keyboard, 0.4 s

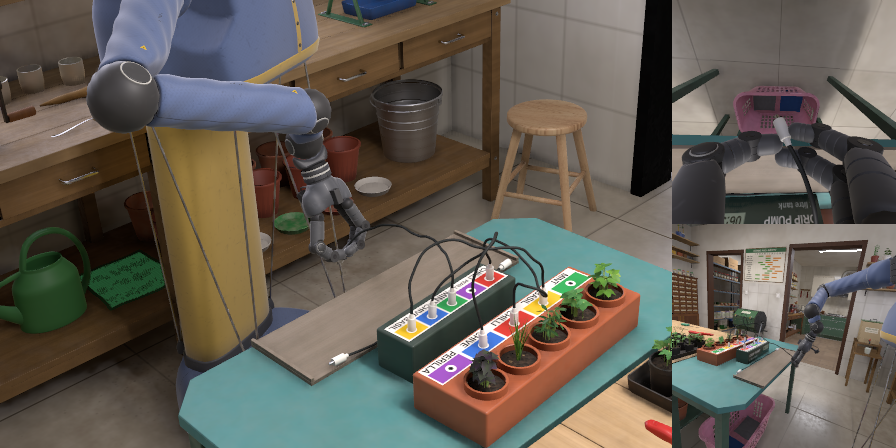R -49 1056 1810, 27 93 -23, 75 -6 66, 0, tips 0 -13 159, 15 14 163, -15 1 157. Base. Camera 1878, -3 47 88, 100 7 0

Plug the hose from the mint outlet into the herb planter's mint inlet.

> d67 r64 s17 k2 e6 l2
